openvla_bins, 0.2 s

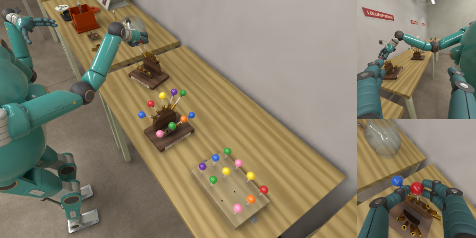R -190 -399 1218, 29 -13 95, 94 -16 -31, 20, tips 0 -20 145, 12 20 146, -12 16 146. L -642 -407 1118, 84 45 -30, -54 74 -40, 126, tips 0 75 145, 12 -74 147, -12 -74 147. Base. Camera 1690, 0 -66 -76

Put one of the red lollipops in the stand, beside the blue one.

127 127 127 128 128 128 52 128 125 128 128 130 128 128 131 128 128 128 128 128 128 128 255 128 128 128 128 128 128 128 128 128 128 128 128
